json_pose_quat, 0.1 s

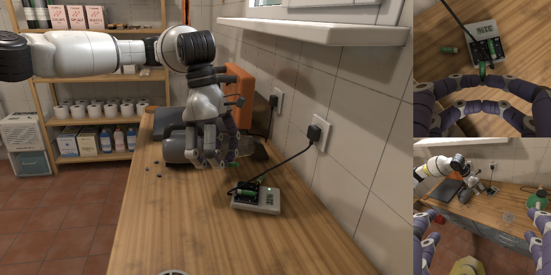R 530 66 470, 16 76 -63, 92 -35 -18, 202, tips 29 -117 235, 29 116 235, -29 116 235, -29 -116 235. L 634 593 71, 28 -6 -96, 10 -99 9, 6, tips 29 16 211, 29 -15 211, -29 -11 209, -29 11 209. Camera 977 36 476, -51 74 -43, 82 58 1
{"right": {"position": [0.530, 0.066, 0.470], "rotation": [0.307, -0.763, -0.483, -0.300], "gripper": 0.202, "thumb": [0.029, -0.117, 0.235], "index": [0.029, 0.116, 0.235], "middle": [-0.029, 0.116, 0.235], "ring": [-0.029, -0.116, 0.235]}, "left": {"position": [0.634, 0.593, 0.071], "rotation": [0.036, 0.988, 0.058, 0.141], "gripper": 0.006, "thumb": [0.029, 0.016, 0.211], "index": [0.029, -0.015, 0.211], "middle": [-0.029, -0.011, 0.209], "ring": [-0.029, 0.011, 0.209]}}

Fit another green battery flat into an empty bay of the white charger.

{"right": {"rotation": [0.308, -0.763, -0.483, -0.300]}, "left": {"position": [0.657, 0.602, 0.061], "rotation": [0.072, 0.977, 0.149, 0.132], "gripper": 0.000, "thumb": [0.029, 0.010, 0.208], "index": [0.029, -0.005, 0.206], "middle": [-0.029, -0.005, 0.206], "ring": [-0.029, 0.006, 0.206]}}
